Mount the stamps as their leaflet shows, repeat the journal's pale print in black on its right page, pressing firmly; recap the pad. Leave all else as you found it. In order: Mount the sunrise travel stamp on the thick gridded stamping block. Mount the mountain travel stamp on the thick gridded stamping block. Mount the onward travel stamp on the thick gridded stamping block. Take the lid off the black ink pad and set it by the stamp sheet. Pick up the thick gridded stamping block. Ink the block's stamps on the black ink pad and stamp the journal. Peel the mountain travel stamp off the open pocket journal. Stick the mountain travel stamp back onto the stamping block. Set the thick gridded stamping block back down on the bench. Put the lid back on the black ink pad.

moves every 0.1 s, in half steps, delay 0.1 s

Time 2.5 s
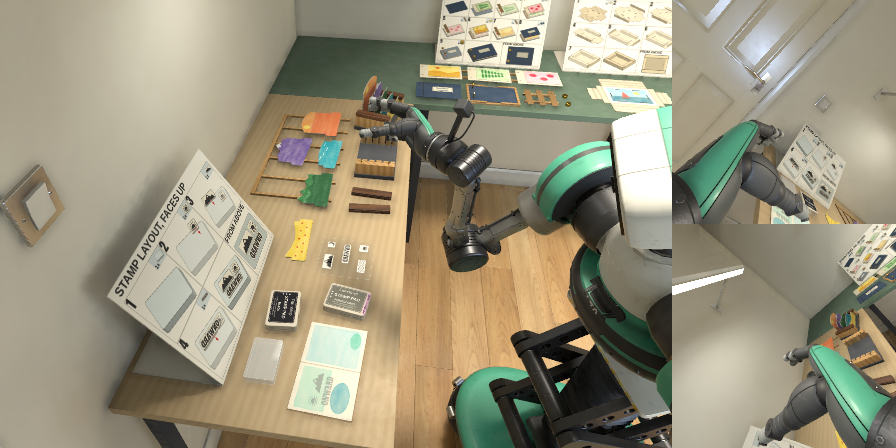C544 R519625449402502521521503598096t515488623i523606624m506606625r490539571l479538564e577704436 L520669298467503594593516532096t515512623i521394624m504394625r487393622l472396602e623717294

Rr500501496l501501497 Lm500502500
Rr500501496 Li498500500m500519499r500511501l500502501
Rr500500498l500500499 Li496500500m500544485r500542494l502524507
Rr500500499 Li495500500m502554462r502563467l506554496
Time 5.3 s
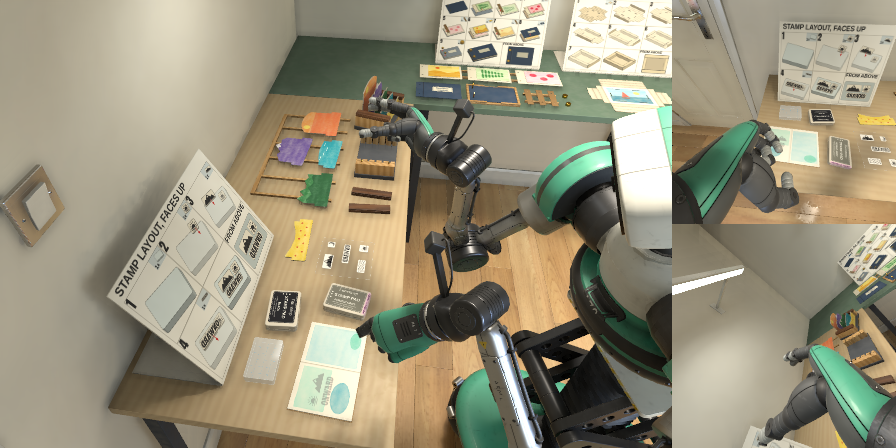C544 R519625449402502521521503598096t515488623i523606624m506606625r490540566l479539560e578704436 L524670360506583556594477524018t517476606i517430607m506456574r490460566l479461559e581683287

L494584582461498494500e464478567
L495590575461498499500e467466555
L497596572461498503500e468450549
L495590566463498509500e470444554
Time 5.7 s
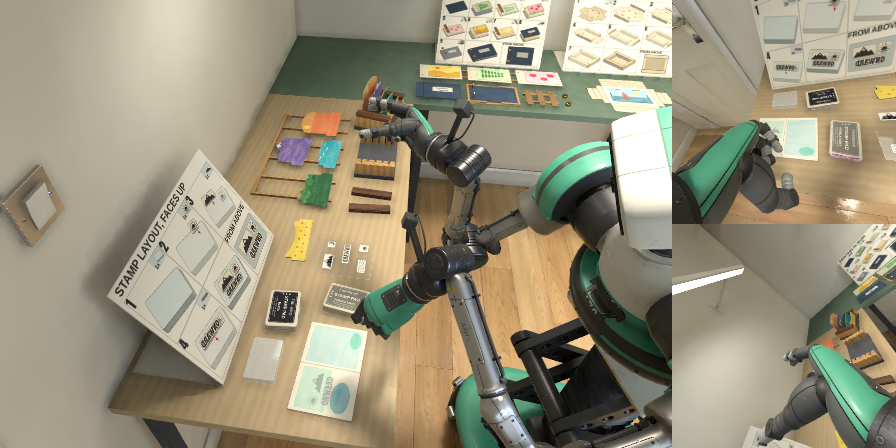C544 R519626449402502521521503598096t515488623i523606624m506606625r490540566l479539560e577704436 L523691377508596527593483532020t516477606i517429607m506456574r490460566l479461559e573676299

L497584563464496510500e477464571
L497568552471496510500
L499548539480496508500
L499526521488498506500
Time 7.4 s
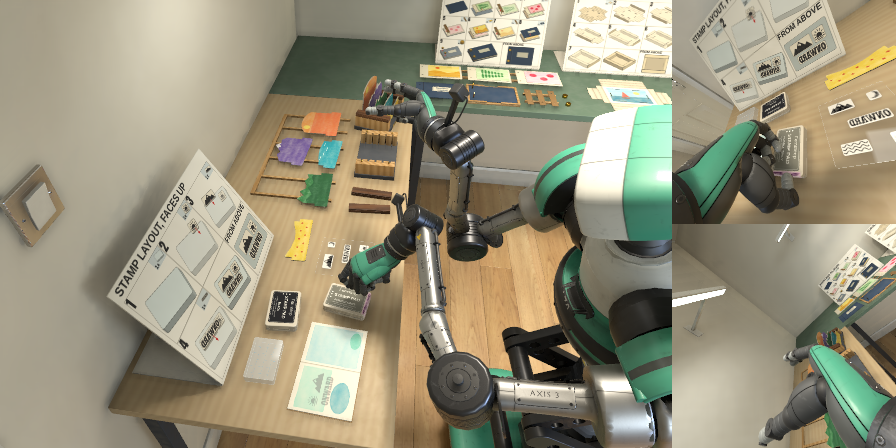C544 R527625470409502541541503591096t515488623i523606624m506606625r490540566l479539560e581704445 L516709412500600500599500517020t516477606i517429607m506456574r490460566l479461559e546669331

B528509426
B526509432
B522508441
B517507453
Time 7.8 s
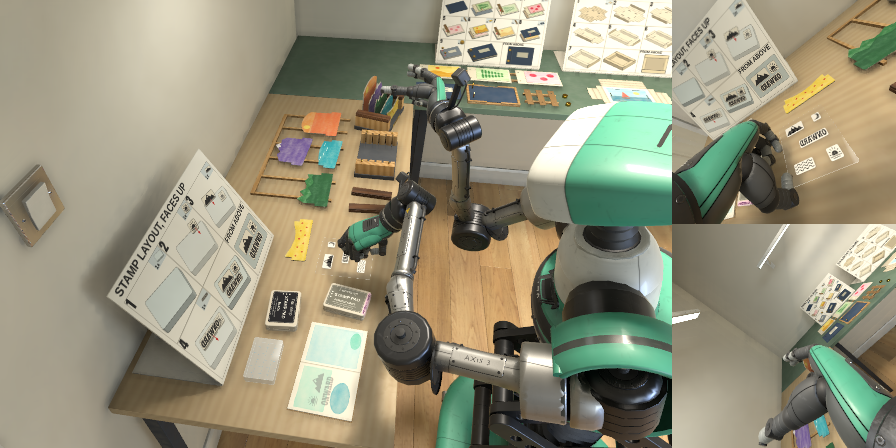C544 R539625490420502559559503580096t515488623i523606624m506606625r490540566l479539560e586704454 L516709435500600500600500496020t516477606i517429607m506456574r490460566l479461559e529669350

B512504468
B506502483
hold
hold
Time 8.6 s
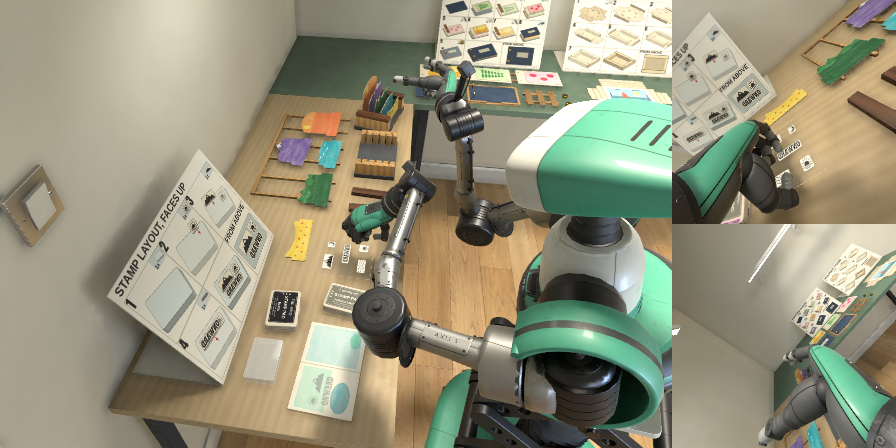C544 R546625498426502567567503574096t515488623i523606624m506606625r490540566l479539560e590704457 L518709445500600500599500486020t516477606i517429607m506456574r490460566l479461559e522669360

hold
L500514504e499494502
L500530509e499488506
L500544513e502488510
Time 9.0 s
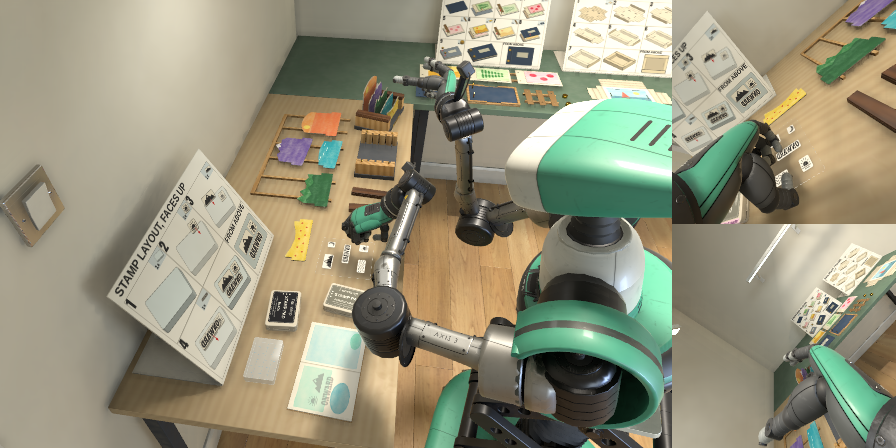C544 R546625498426502567567503574096t515488623i523606624m506606625r490540566l479539560e590704457 L518711446500600500599500486020t516477606i517429607m506456574r490460566l479461559e522669360

L499550515e507500512
L500548513
L501540512
L501528507
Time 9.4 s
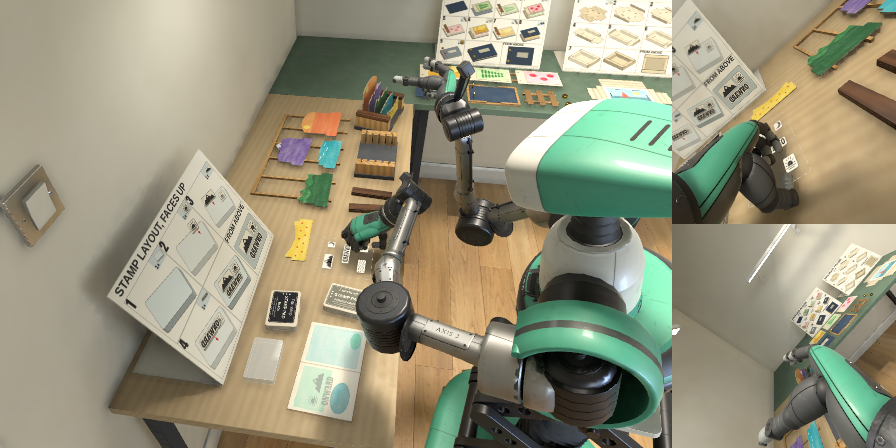C544 R546625498426502567567503574096t515488623i523606624m506606625r490540566l479539560e590704457 L518721449500600500599500486020t516477606i517429607m506456574r490460566l479461559e523668362

L499520502
L500510500
L501506498500498500500
hold
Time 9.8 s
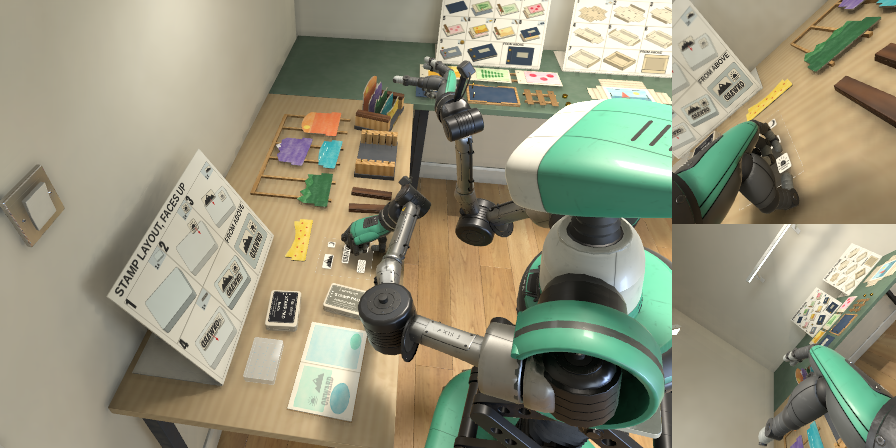C544 R546625498426502567567503574096t515488623i523606624m506606625r490540566l479539560e590704457 L518723449500600500599500486019t516477606i517430607m506456574r490460566l479461559e524670362

Li500499502
Lt501498501i500501502
Lt501496500i500504501
hold
Lt500496500i500504501
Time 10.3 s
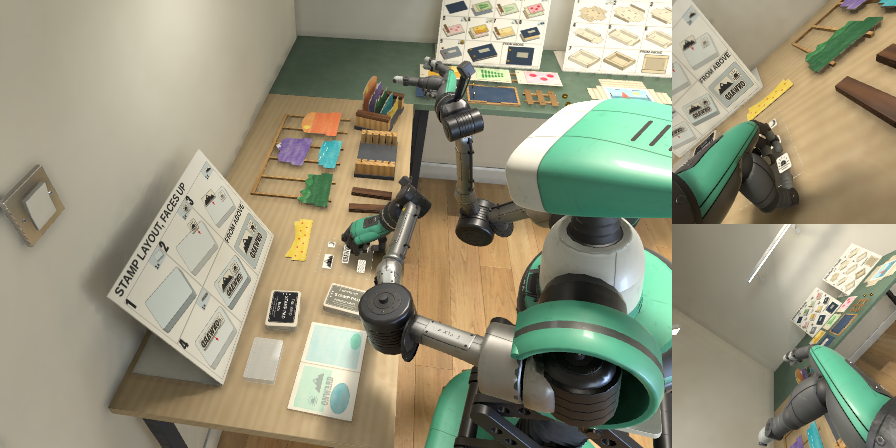C544 R546625498426502567567503574096t515488623i523606624m506606625r490540566l479539560e590704457 L518723449500600500599500487018t517477606i517430607m506456574r490460566l479461559e524670363

Li500504501
Lt500498501i500504501
Lt500498501i500504501
Lt501497501i501504501
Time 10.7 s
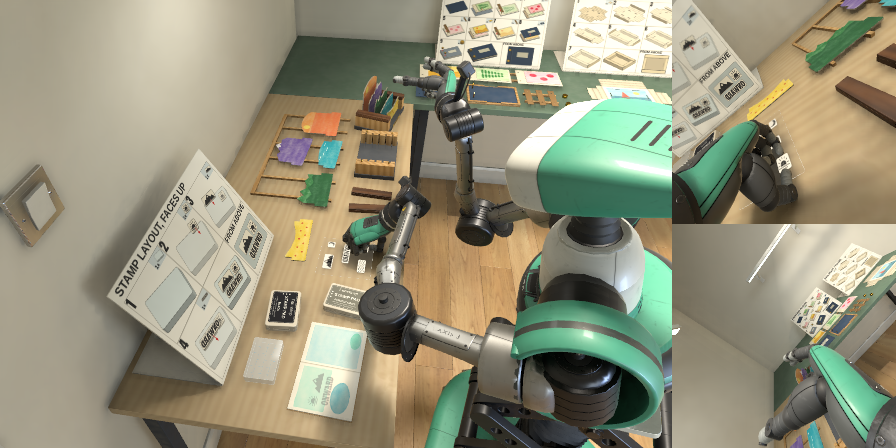C544 R546625498426502567567503574096t515488623i523606624m506606625r490540566l479539560e590704457 L518723449500600500599500487012t517472606i518435607m506456574r490460566l479461559e524670363

Lt501497500i500499500
Lt500500499i500501500
Lt500498498i500504498m500500498r500499498l500500499
Lt501495498i501507498m500500497r500500497l500500497
Lt501494498i501507498m500500497r500500497
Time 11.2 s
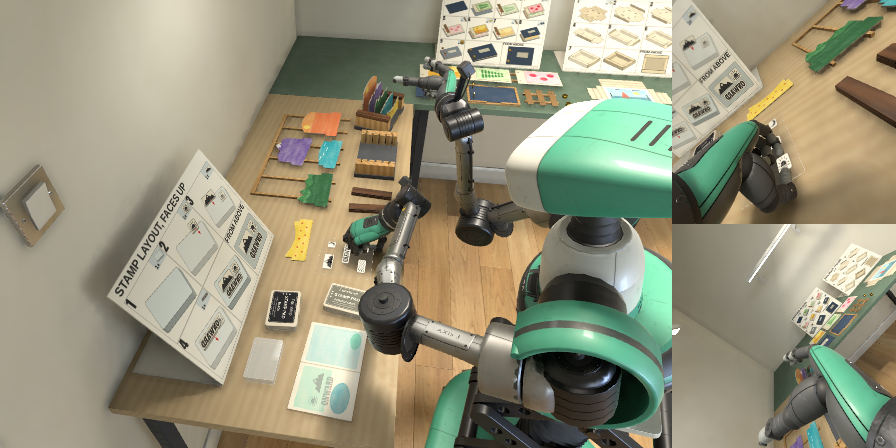C544 R546625498426502567567503574096t515488623i523606624m506606625r490540566l479539560e590704457 L518723449500600500599500487009t517470606i518436607m506456573r490460565l479460559e524670362

Lt501493498i501508498m500500497r500500497l500500497
Lm500500497r500500497
Lm500500497r500500497l501499498
Lm500500497r500500497l501499498
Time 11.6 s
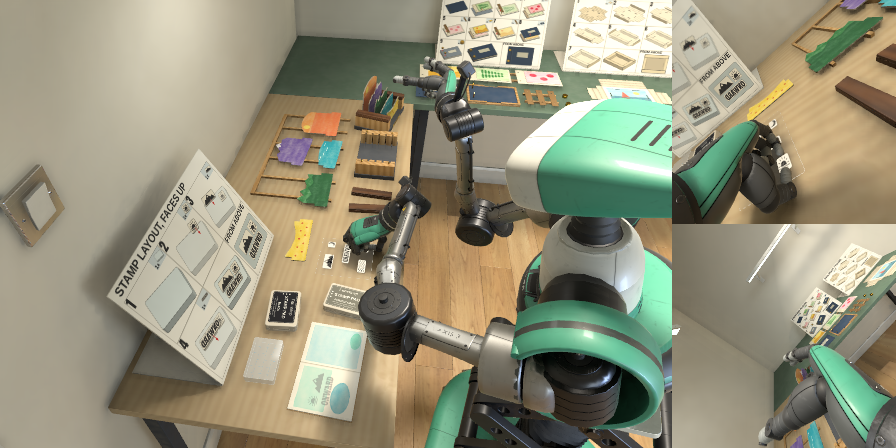C544 R546625498426502567567503574096t515488623i523606624m506606625r490540566l479539560e590704457 L518723449499600500599501487009t517470606i518436607m506456569r490460561l479460555e524670362

L503506499499500497500
L500506500498502486500m500500497r500499497l500500498
L500504500495502473500
L498504499494500466500t501492496i502508497m500500497l500500498e495490497
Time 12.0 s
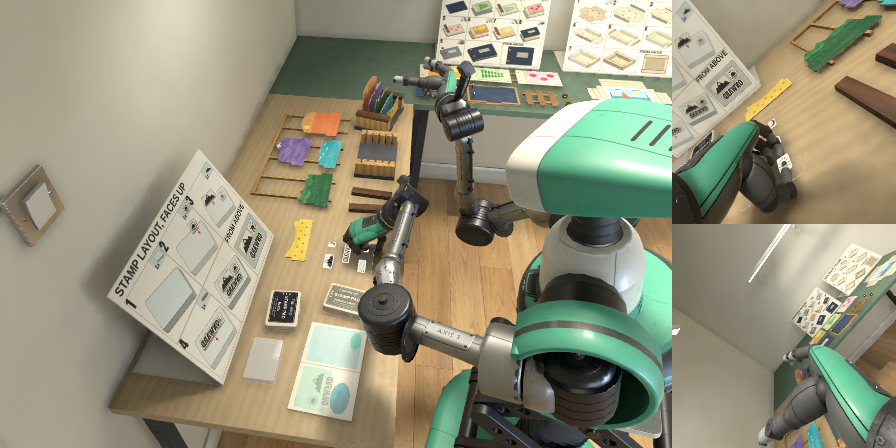C544 R546625498426502567567503574096t515488623i523606624m506606625r490540566l479539560e590704457 L518723449503600500599497486009t517470607i518437607m506456566r491460559l479459553e524670362

L500506500495500464500e494482499
L500502500495500473500m500499498r499499499l500499499
L503498499
L503486499498502504500
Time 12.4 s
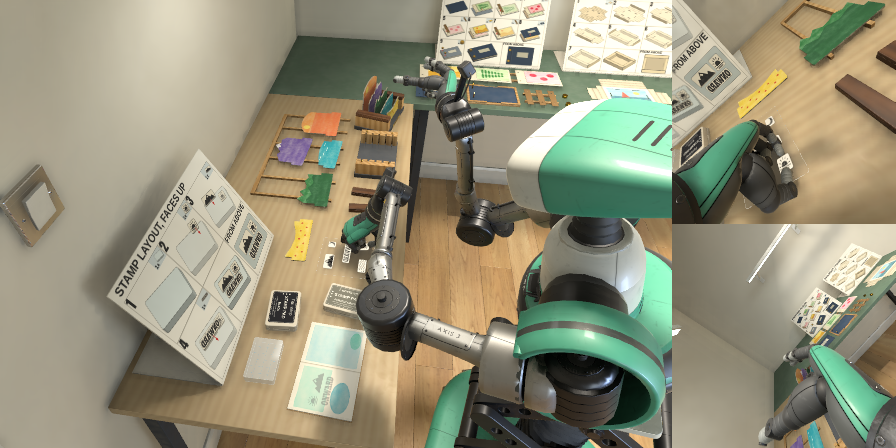C544 R546625498426502567567503574096t515488623i523606624m506606625r490540566l479539560e590704457 L518721449523597497596477487009t518470607i518437607m506455563r490459557l479459551e523667362

L503474499501502516500i501508497r500498499
L503476499502500514500
hold
hold
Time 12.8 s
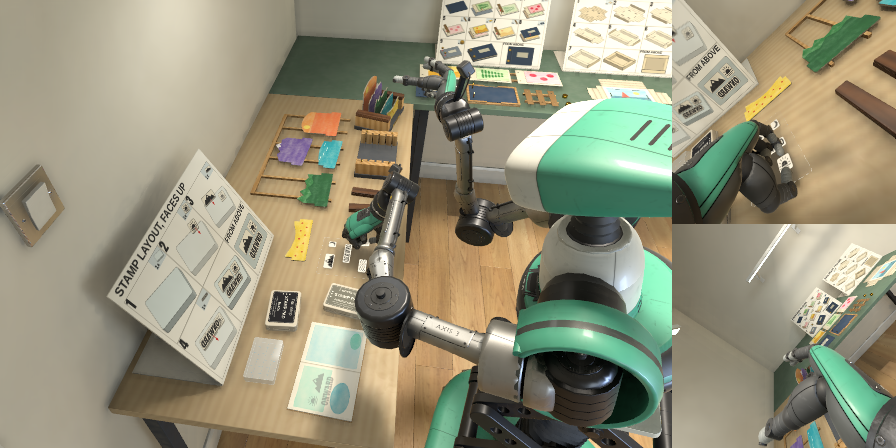C544 R546625498426502567567503574096t515488623i523606624m506606625r490540566l479539560e590704457 L518718449516599498598484487009t518470607i518437608m506455562r490457556l479458551e523666362

L500500500500500500500
L499498497
L492490489
L481482475
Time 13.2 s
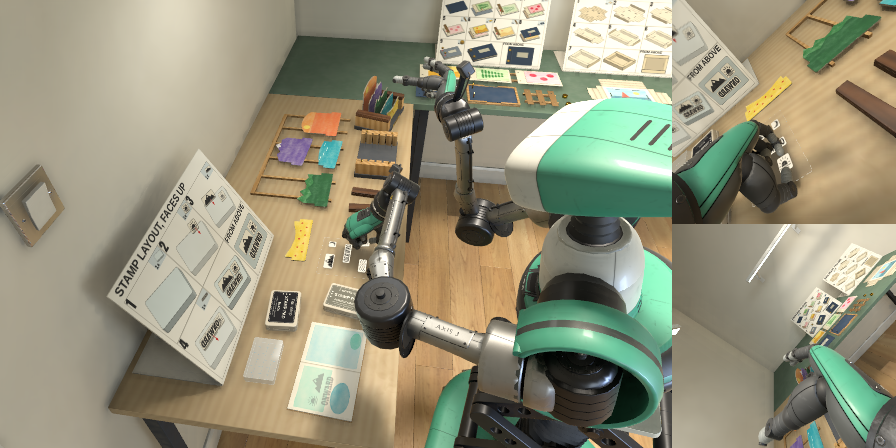C544 R546625498426502567567503574096t515488623i523606624m506606625r490540566l479539560e590704457 L518718449516599498598484487009t518470607i518437608m506455562r490457556l479458551e523666362

L461482452501500503500e469488450
L443486433503500504500e461490428
L434488420505500504500e460492412
L432488414505500504500
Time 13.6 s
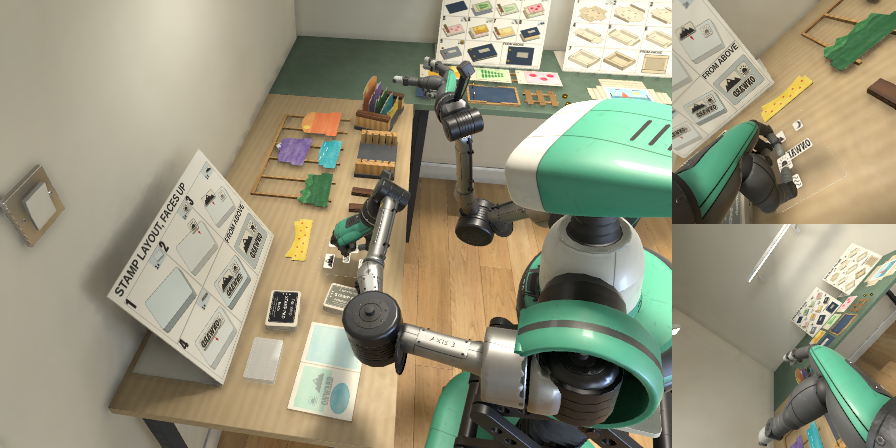C544 R546625498426502567567503574096t515488623i523606624m506606625r490540566l479539560e590704457 L509714438514599499598486487009t518470607i518437608m506455562r490457556l479458551e517664353

L431488412504500506500
L433490413502498505500
L434492411502498505500e488490405
L436494412502500505500e494488406
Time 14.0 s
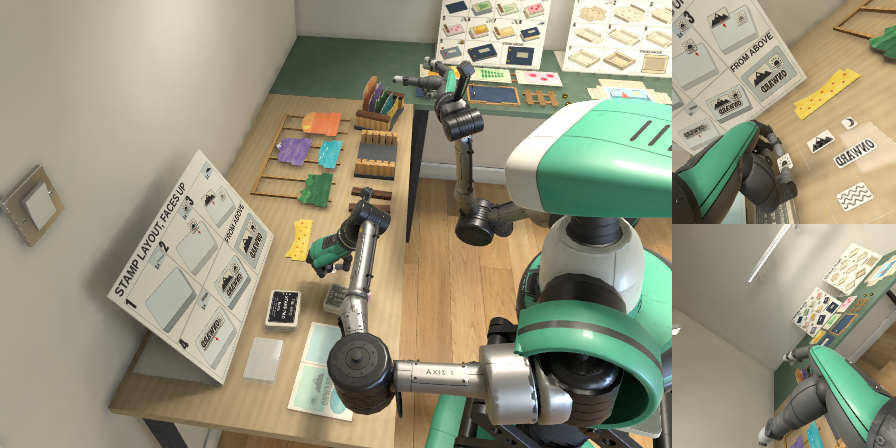C544 R546625498426502567567503574096t515488623i523606624m506606625r490540566l479539560e590704457 L496712421510599502599490487009t518470607i518437608m506455562r490457556l479458551e511663333

L433492413501500507500e499488409
L433494413502498505500e504492413
L431496412502498505500e510492414
L433496413502498505500e516492417
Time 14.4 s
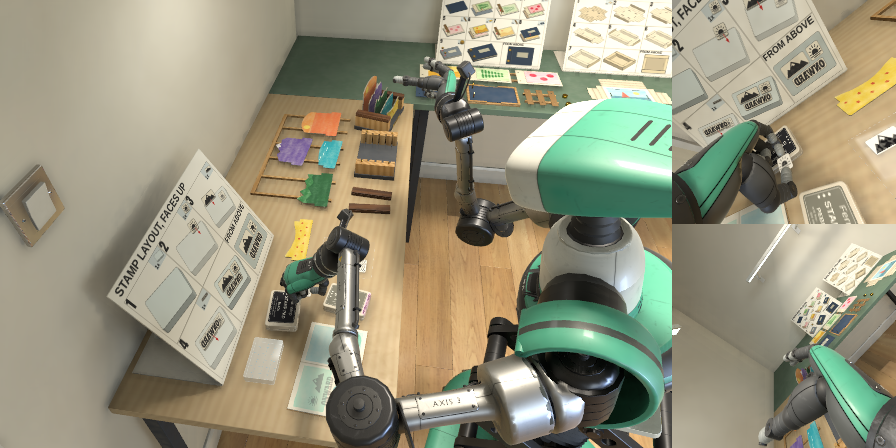C544 R546625498426502567567503574096t515488623i523606624m506606625r490540566l479539560e590704457 L482711403506600504599495487009t518470607i518437608m506455562r490457556l479458551e511661314

L433496413502498505500e519492423
L434500415503500504500e522494426
L435502418503500504500e523494433
L441506425503500504500e522496444
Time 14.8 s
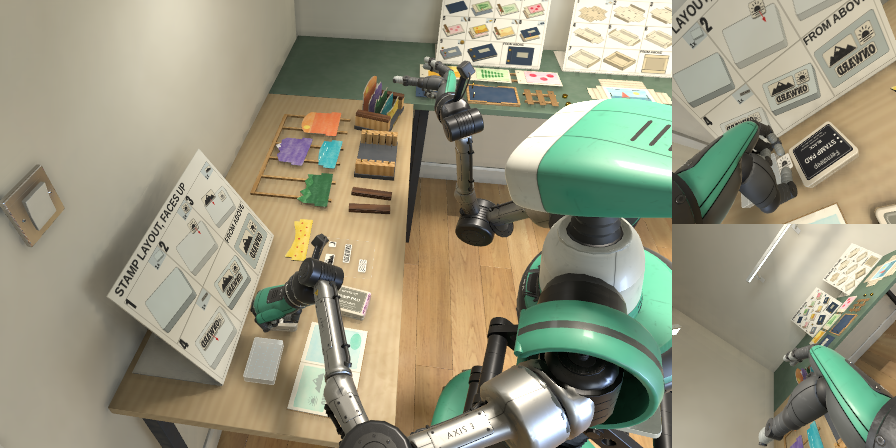C544 R546625498426502567567503574096t515488623i523606624m506606625r490540566l479539560e590704457 L468711385503600506599498488009t518470607i518437608m506455562r490457556l479458551e515660299

L460516450503500504500e516502466
L481526475e510506485
L495520496
hold
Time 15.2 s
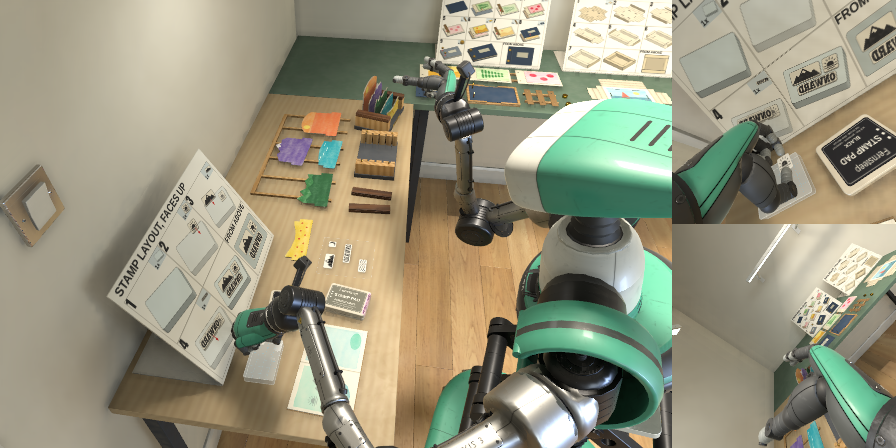C544 R546625498426502567567503574096t515488623i523606624m506606625r490540566l479539560e590704457 L461714376501600507599500487009t518470607i518437608m506455562r490457556l479458551e518660291

hold
hold
L504508497
L504514495
L504518495
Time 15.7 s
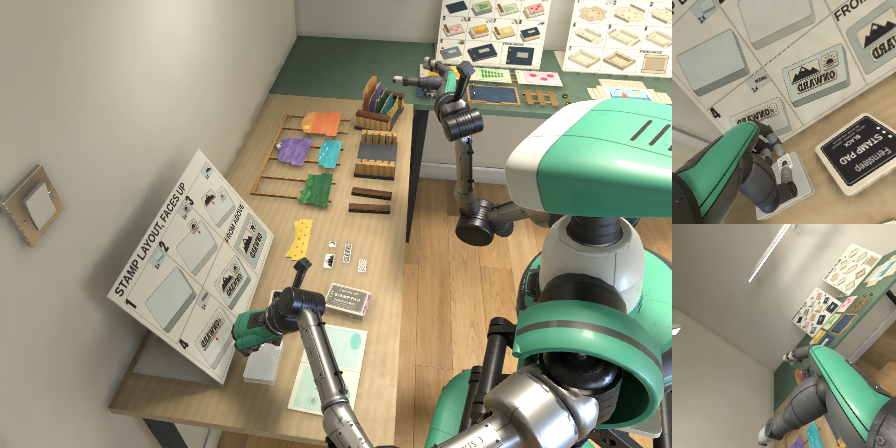C544 R546625498426502567567503574096t515488623i523606624m506606625r490540566l479539560e590704457 L461715376501600507599500488009t518470607i518437608m506455562r490457556l479458551e518660291

L504512497500502500500
L503508499
hold
hold
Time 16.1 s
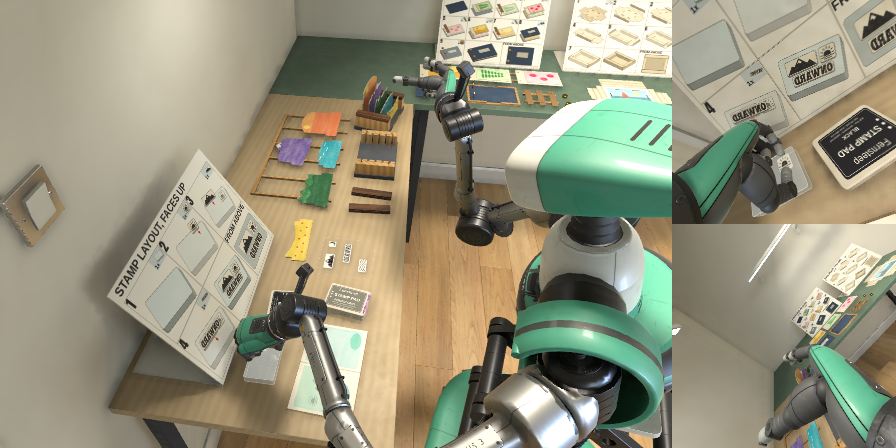C544 R546625498426502567567503574096t515488623i523606624m506606625r490540566l479539560e590704457 L462718376501600507599500487009t518470607i518437608m506455562r490457556l479458551e519661290

hold
Lt500496498i501505498
Lt500501500i500501500
Li500499500
Lt500502500i500498500
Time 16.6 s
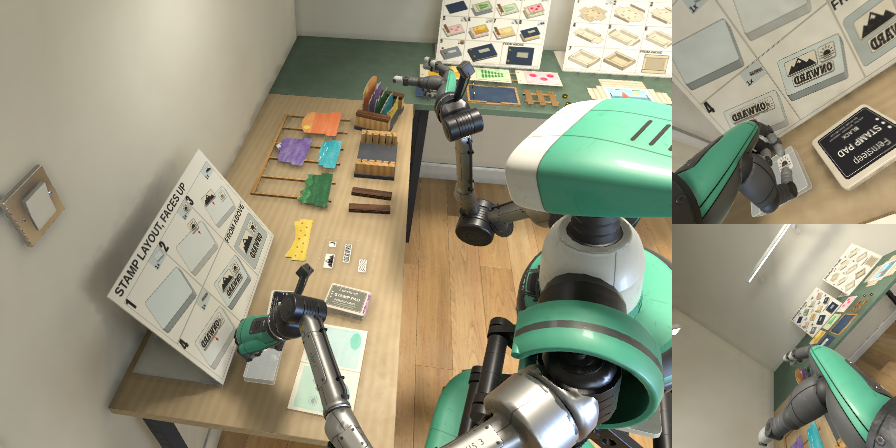C544 R546625498426502567567503574096t515488623i523606624m506606625r490540566l479539560e590704457 L462718376501600507599500487010t518471607i519437608m506455562r490457556l479458551e519661290

Lt500503500i500496500m500500501
Lt499505500i499495500m500501505r500501502l501502503
Lm500502507r500502506l500502505
Lm500502507r500501504l500501504
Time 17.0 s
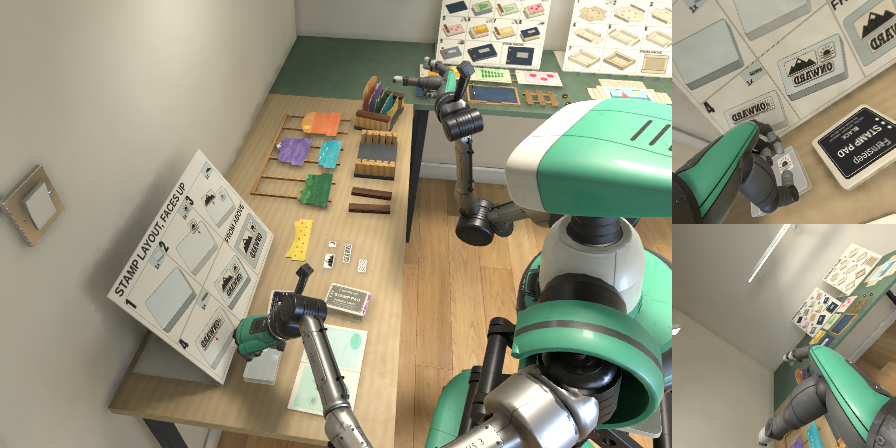C544 R546625498426502567567503574096t515488623i523606624m506606625r490540566l479539560e590704457 L462718376501600507599500487016t517475607i518432608m506456566r490458557l479460553e519661290

Li499499500m500500506r500503504l500500502
Lm500499504r500502504l500500502
Lt500499500m500499503
L500498500l500500502
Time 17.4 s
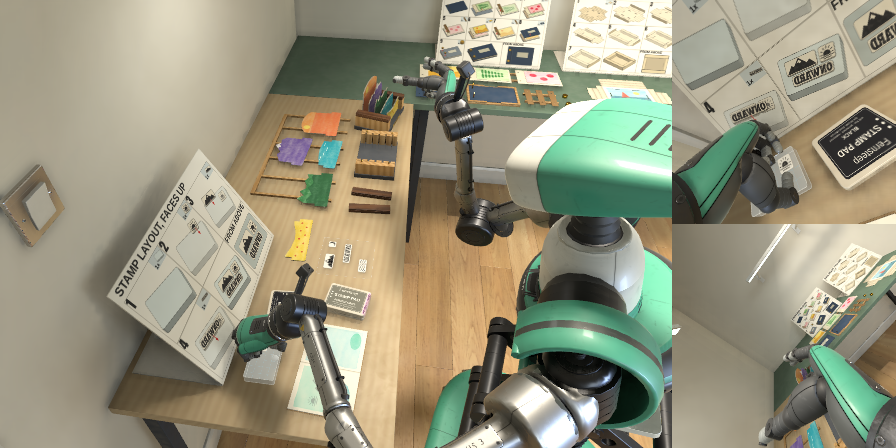C544 R546625498426502567567503574096t515488623i523606624m506606625r490540566l479539560e590704457 L462718376501600507599500487018t517476607i517431608m506457573r490461563l478460557e519661290

L500496500r500500502
L500492500l500500502
L500488500r500499501
L500486500500500496500l501500501
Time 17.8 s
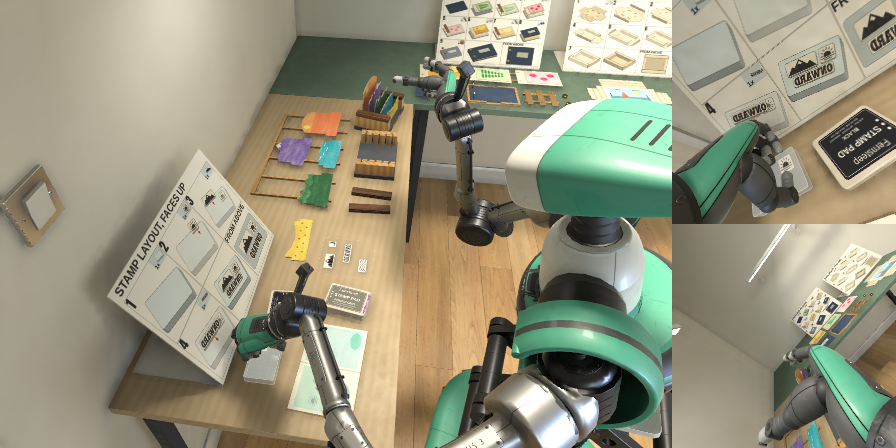C544 R546625498426502567567503574096t515488623i523606624m506606625r490540566l479539560e590704457 L462718376501600507599500487017t517475607i517431608m506456574r490461566l478460558e519661290

L512490497497500492500
L534498490494500488500
L540506486494500488500
L525512490496500489500
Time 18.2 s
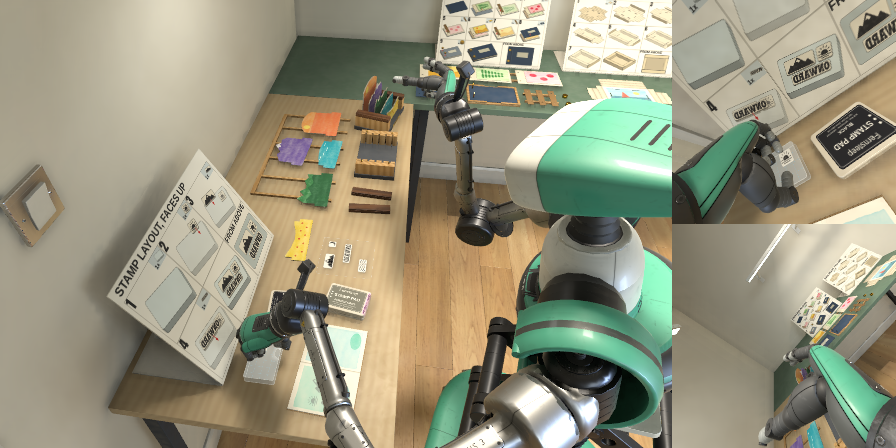C544 R546625498426502567567503574096t515488623i523606624m506606625r490540566l479539560e590704457 L466716374507600505599494487017t517475607i517431608m506456574r490460566l479460559e519660290

L508512497
L500512500
hold
L502510501
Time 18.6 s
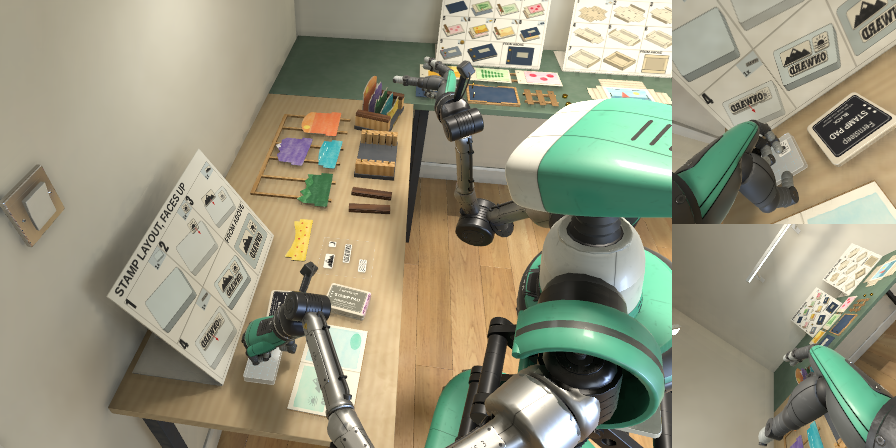C544 R546625498426502567567503574096t515488623i523606624m506606625r490540566l479539560e590704457 L468718373510599504599491487016t517475607i517432607m506456574r490460566l479460559e519660289

L502500501
L502484501
L504470506i500498502
L507462514i500499500
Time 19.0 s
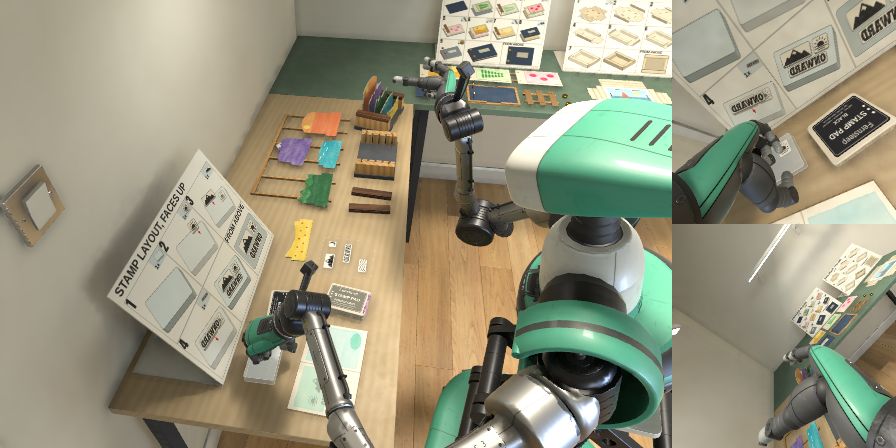C544 R546625498426502567567503574096t515488623i523606624m506606625r490540566l479539560e590704457 L468716374511599504599490487017t517475607i517430608m506456574r490460566l479460559e519660289

L516472536499500502500i500500499e485488526
L528488567i500501499
L536498591498500504500
L543502600498500504500
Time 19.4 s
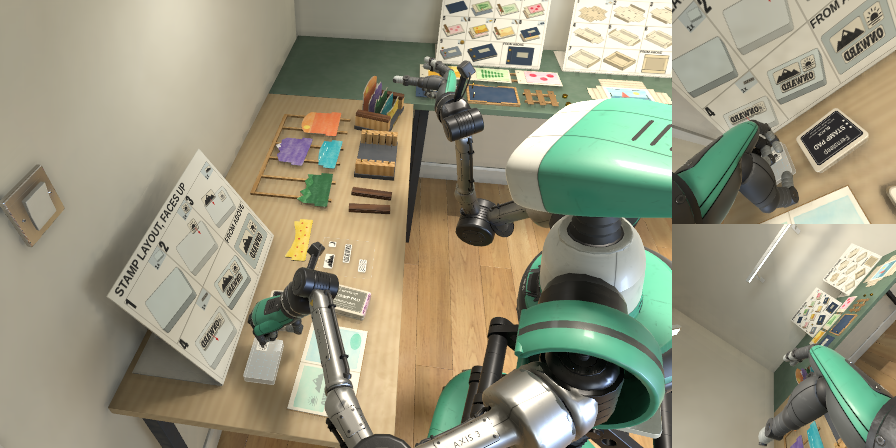C544 R546625498426502567567503574096t515488623i523606624m506606625r490540566l479539560e590704457 L472711383510599504599491487017t517475607i517430607m506456574r490460566l479460559e516659294

L545502601498500504500e475508590
L547502602497500505500e479506594
L547504602499500506500e486506598
L547504602499500506500e495506599
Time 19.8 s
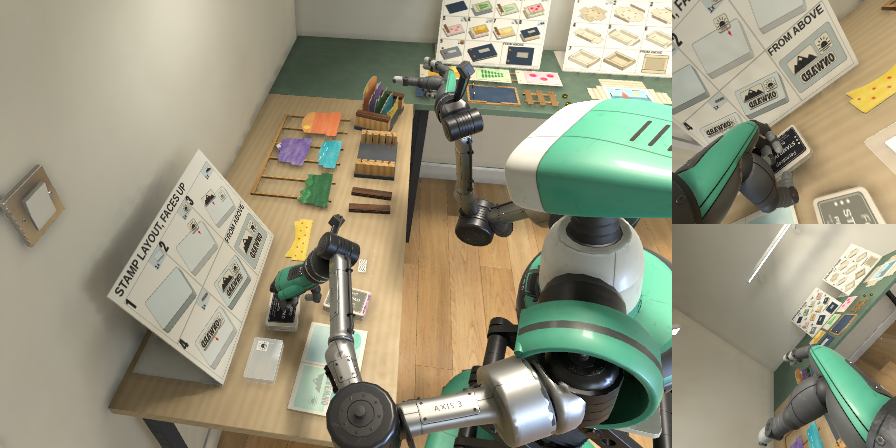C544 R546625498426502567567503574096t515488623i523606624m506606625r490540566l479539560e590704457 L481712404506600502599494487017t517475607i517431607m506456574r490460566l479460559e511661312

L547504602499500506500e501506600
L547504602e508506604
L544508599498500504500e516506601
L542508593497500505500e522504597
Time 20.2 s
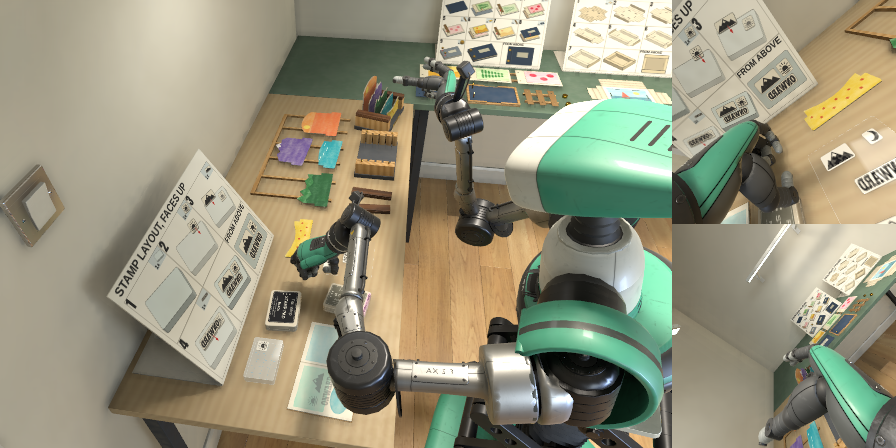C544 R546625498426502567567503574096t515488623i523606624m506606625r490540566l479539560e590704457 L490713425503600501599497487017t517475607i517431607m506456574r490460566l479460559e511662333

L535512575e523506577
L522520546e518508546
L508520520
L502512505
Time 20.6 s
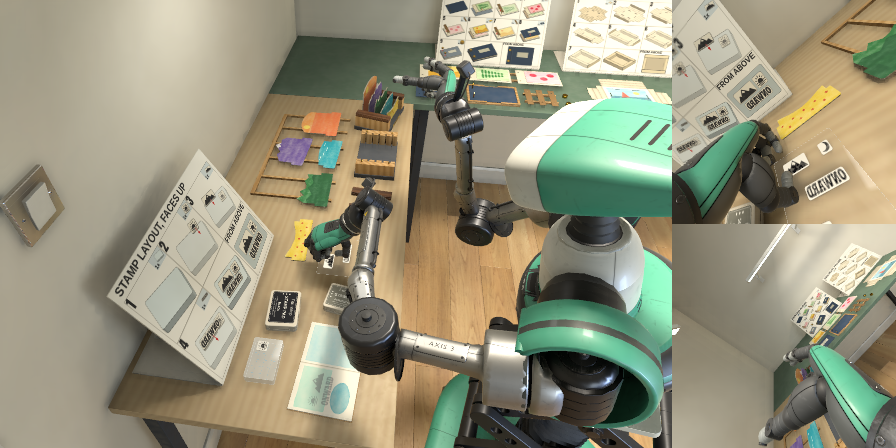C544 R546625498426502567567503574096t515488623i523606624m506606625r490540566l479539560e590704457 L495716438501600499599499487017t517475607i517431607m506456574r490460566l479460559e515663349

L502502501502502501500
hold
hold
L500510500t500502500i500498500
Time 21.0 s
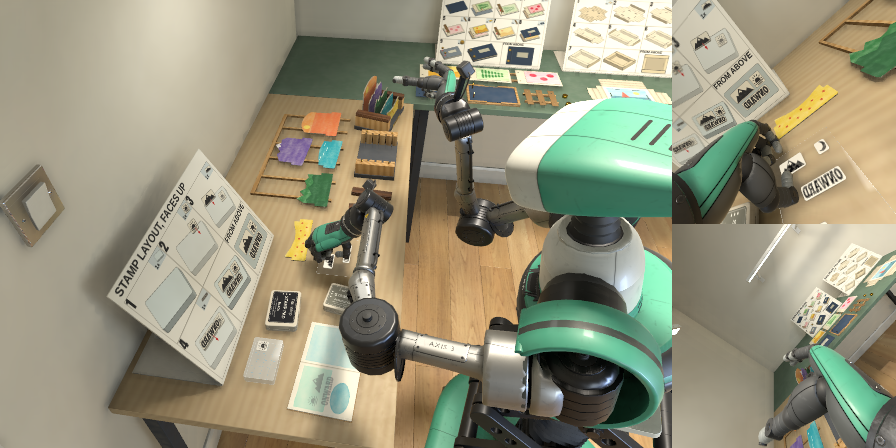C544 R546625498426502567567503574096t515488623i523606624m506606625r490540566l479539560e590704457 L496717438500600500599500486017t517475607i517431607m506456574r490460566l479460559e516664349

L502520501
L502526501i500499500
L502524501
L500520500
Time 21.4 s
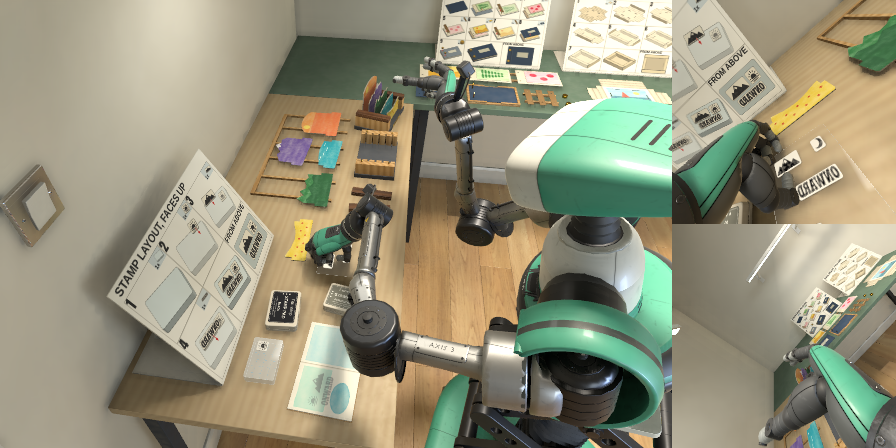C544 R546625498426502567567503574096t515488623i523606624m506606625r490540566l479539560e590704457 L496721438500600500599500486019t517477607i517429607m506456574r490460566l479460559e516665350

L500514500
hold
hold
hold
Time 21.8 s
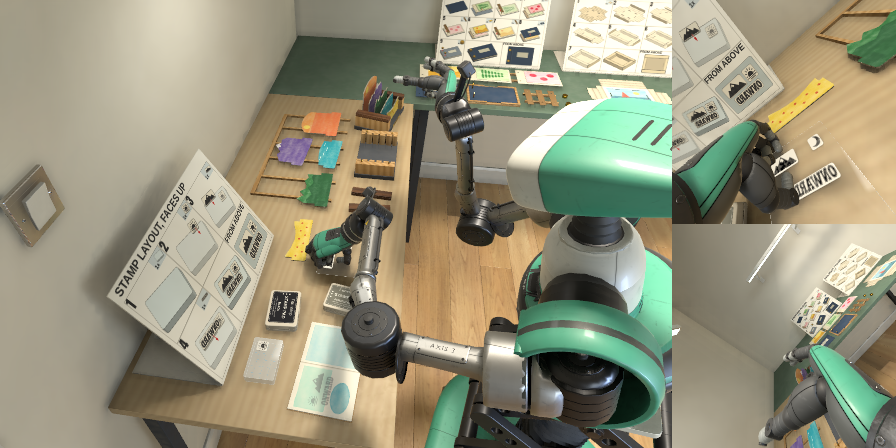C544 R546625498426502567567503574096t515488623i523606624m506606625r490540566l479539560e590704457 L496723439500600500599500486019t517477606i517429607m506456574r490460566l479460559e517667350

hold
hold
Lt501495501i500504501
hold
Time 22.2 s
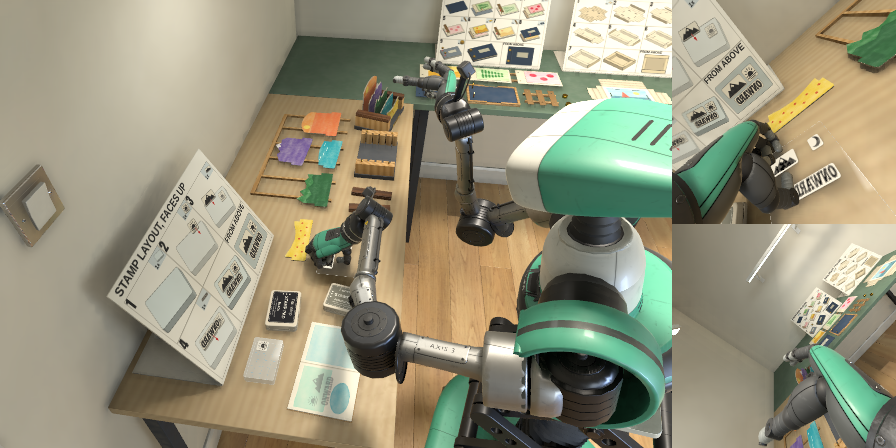C544 R546625498426502567567503574096t515488623i523606624m506606625r490540566l479539560e590704457 L496723439500600500599500486019t517477606i517429607m506456574r490460566l479460559e517667350

Lt501496500i501504500
L498508499t500497500i500505500
Li500505500
Lt501497500i500499500
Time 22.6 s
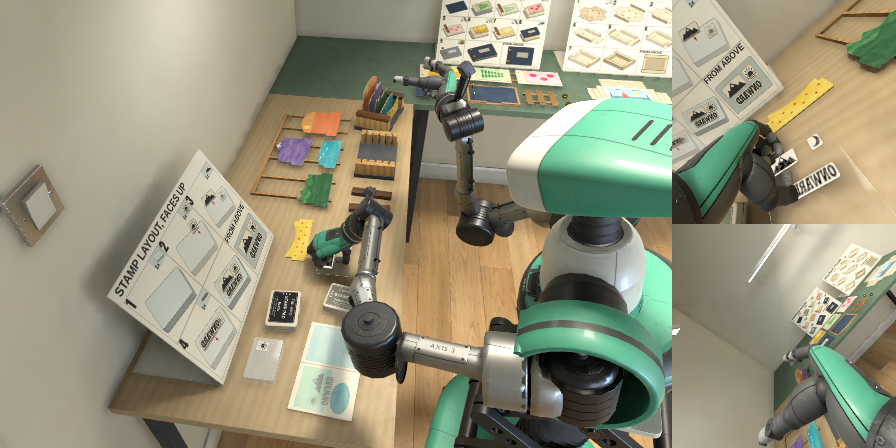C544 R546625498426502567567503574096t515488623i523606624m506606625r490540566l479539560e590704457 L496723439500600500599500486012t517473606i518435607m506456574r490460566l479460559e517667350

Lt501497500
Lt500497500
Lt500497500
Lt500497500
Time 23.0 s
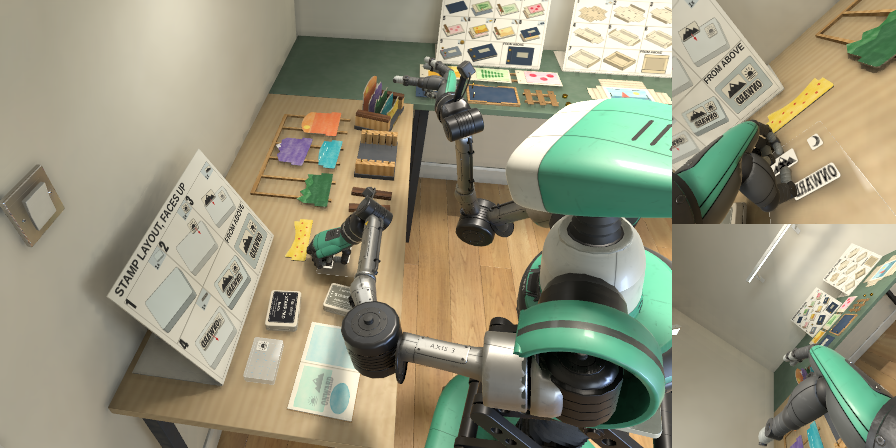C544 R546625498426502567567503574096t515488623i523606624m506606625r490540566l479539560e590704457 L496723439500600500599500486009t517469606i518434607m506456574r490460566l479460559e517667350

Lt500501500i500501501
Lt500498499i500504500m500500498r500500498l500500499
Lt500497499i500504499m500500497r500500497l500500497
Lm500500497
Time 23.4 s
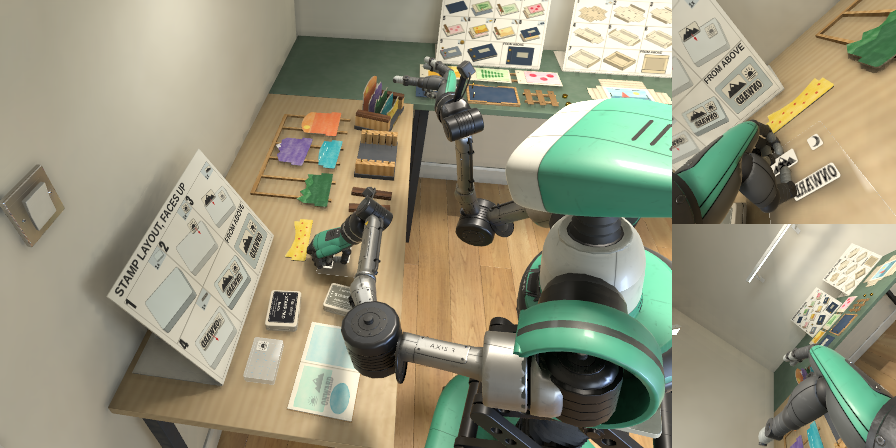C544 R546625498426502567567503574096t515488623i523606624m506606625r490540566l479539560e590704457 L496723439500600500599500486009t517469606i518435607m506456573r490460565l479460559e517667350

Lt501495498i501504499m500500497r500500497l500500498
Lt501494498i501505499m500500497r500500497l500500498
Lm500500497l500499498
L501506498499500493500t501493497i501506498m500500497r500500497l501499498
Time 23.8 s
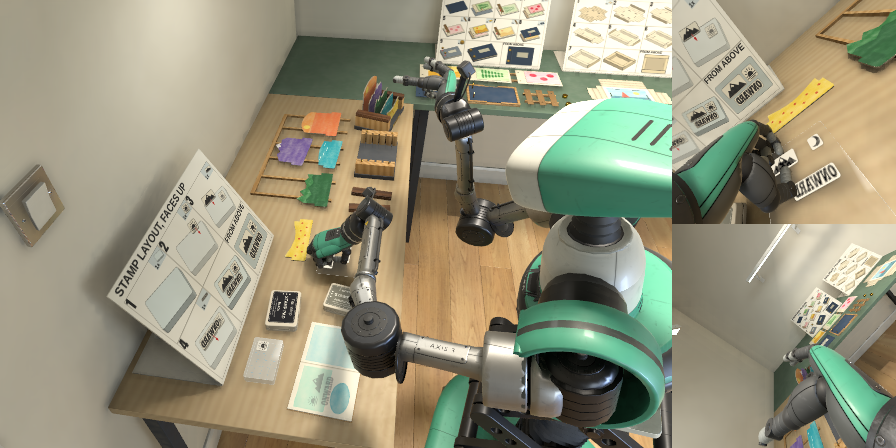C544 R546625498426502567567503574096t515488623i523606624m506606625r490540566l479539560e590704457 L496723439500600500599500486009t518469606i518435607m506456569r490460561l479460555e517667350

L498506499496500480500
L498504499495500469500t501492497i501507498m500500497r500499497l500499498
L498504499493502463500
L501500498495502469500
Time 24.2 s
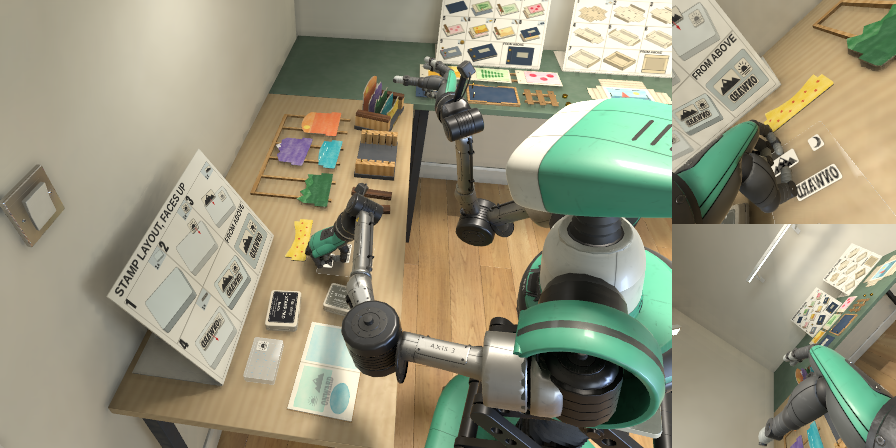C544 R546625498426502567567503574096t515488623i523606624m506606625r490540566l479539560e590704457 L496723439511599499599489487009t518470606i518436606m506456566r491460559l479459553e517667350

L501496498496500480500i500505499m500499498r499499499l500500498
L503488499499500497500
L503474499500500513500
L504470497502500519500t500492496i501507497r500499499e491480491
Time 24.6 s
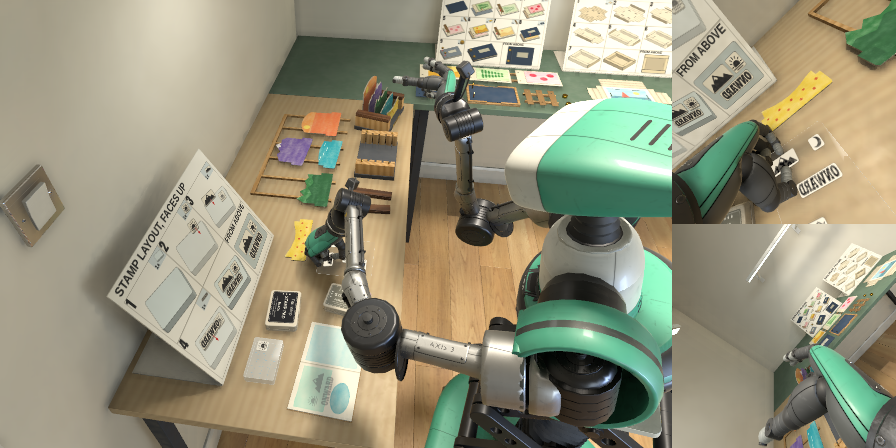C544 R546625498426502567567503574096t515488623i523606624m506606625r490540566l479539560e590704457 L496721439522597497596477486009t518469606i518435607m506455563r490458557l478459551e517666351

hold
hold
hold
hold
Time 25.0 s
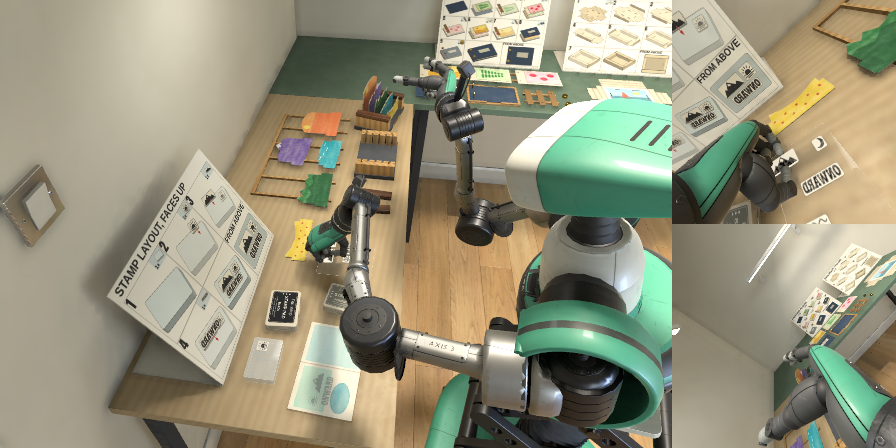C544 R546625498426502567567503574096t515488623i523606624m506606625r490540566l479539560e590704457 L496718438516599498598484486009t518469606i518435607m506455563r490458556l478459551e516664350

L494488488502500501500
L485478471
L469476443503500504500
L460482421502500505500
